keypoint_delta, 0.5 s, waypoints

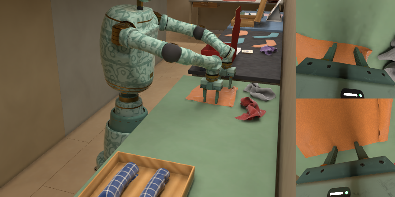R 337 698 1684, 0 100 -1, 90 -1 -43, 53. L 462 698 1917, 0 100 0, 89 0 -46, 53. Base. Camera 1512, 0 38 93, 100 0 0

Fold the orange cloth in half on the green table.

R500503500509499495492499505 L501501500493501505507500497 B500501500
